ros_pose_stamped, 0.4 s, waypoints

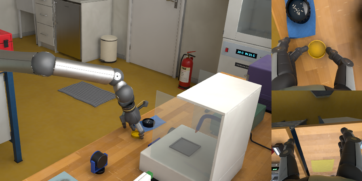R 545 -126 136, 0 0 -100, 0 100 0, 126, tips 0 -75 145, 23 74 147, 0 74 147, -23 74 147. L 649 646 21, 7 36 -93, 95 -31 -5, 50, tips 0 35 145, 23 -79 145, 0 -32 146, -23 -77 145. Camera 1415 -359 802, -56 72 -41, 77 64 6
right_pose: {position: {x: 0.5448, y: -0.1257, z: 0.1359}, orientation: {x: -0.001, y: -1.000, z: 0.001, w: 0.001}}
right_gripper: {position: 0.1261}
right_thumb: {thumb_x: 0.0000, thumb_y: -0.0753, thumb_z: 0.1451}
right_index: {index_x: 0.0230, index_y: 0.0736, index_z: 0.1467}
right_middle: {middle_x: 0.0000, middle_y: 0.0736, middle_z: 0.1467}
right_ring: {ring_x: -0.0230, ring_y: 0.0736, ring_z: 0.1467}
left_pose: {position: {x: 0.6491, y: 0.6455, z: 0.0213}, orientation: {x: -0.799, y: -0.572, z: -0.136, w: 0.131}}
left_gripper: {position: 0.0495}
left_thumb: {thumb_x: 0.0000, thumb_y: 0.0354, thumb_z: 0.1448}
left_index: {index_x: 0.0230, index_y: -0.0791, index_z: 0.1445}
left_middle: {middle_x: 0.0000, middle_y: -0.0318, middle_z: 0.1465}
left_ring: {ring_x: -0.0230, ring_y: -0.0774, ring_z: 0.1448}

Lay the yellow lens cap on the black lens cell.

right_pose: {position: {x: 0.5450, y: -0.1256, z: 0.1359}, orientation: {x: -0.001, y: -1.000, z: 0.000, w: 0.000}}
left_pose: {position: {x: 0.6480, y: 0.6516, z: 0.0462}, orientation: {x: -0.802, y: -0.566, z: -0.136, w: 0.130}}
left_gripper: {position: 0.0289}
left_thumb: {thumb_x: 0.0000, thumb_y: 0.0246, thumb_z: 0.1428}
left_index: {index_x: 0.0230, index_y: -0.0771, index_z: 0.1455}
left_middle: {middle_x: 0.0000, middle_y: -0.0162, middle_z: 0.1427}
left_ring: {ring_x: -0.0230, ring_y: -0.0775, ring_z: 0.1447}
